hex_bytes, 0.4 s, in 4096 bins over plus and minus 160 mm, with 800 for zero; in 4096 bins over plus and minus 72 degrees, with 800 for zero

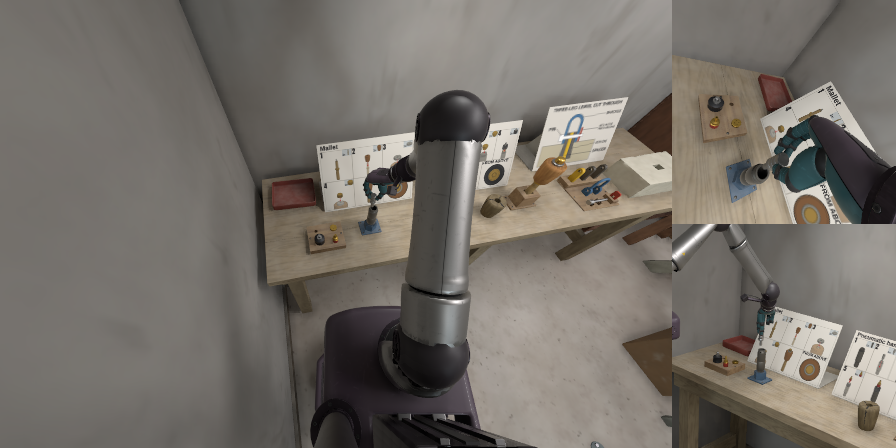R 138 720 579, 0 100 0, -82 0 57, 13, tips 15 31 124, 24 58 125, 6 60 125, -10 43 56, -22 42 51. Camera 946, 0 85 53, 100 0 0

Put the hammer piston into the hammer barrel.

7E57E0810800800800FF7800800800800800800800800800800800800800800800
